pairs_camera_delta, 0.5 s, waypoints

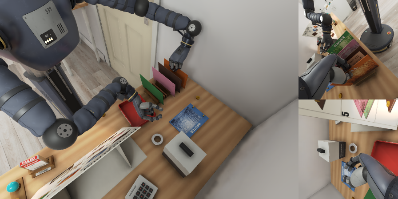R 48 61 715, 99 13 1, -12 93 36, 19, tips 15 30 124, 24 64 125, 6 64 125, -10 40 66, -21 39 60. L 149 -179 879, 12 57 81, 75 -59 30, 0, tips 15 -41 124, 23 -54 125, 7 -53 125, -10 -40 63, -21 -40 57. Base. Camera 743, 3 -57 -82

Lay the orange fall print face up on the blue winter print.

R: position x=-44 y=-44 z=-22 rotation rx=-13.5 ry=+9.9 rz=-10.0 grip=+1 thumb thumb_x=+0 thumb_y=+0 thumb_z=-1 middle middle_x=+0 middle_y=+0 middle_z=+0 ring ring_x=+0 ring_y=+0 ring_z=+0 little little_x=+0 little_y=+0 little_z=-1 | L: position x=-3 y=-37 z=-85 rotation rx=+1.3 ry=-2.9 rz=-2.1 thumb thumb_x=+2 thumb_y=-15 thumb_z=-6 index index_x=-1 index_y=+7 index_z=-3 middle middle_x=-1 middle_y=+9 middle_z=-5 ring ring_x=+0 ring_y=+0 ring_z=-5 little little_x=+0 little_y=-1 little_z=-3 | base forward=+0 left=+0 turn_left=+0.0
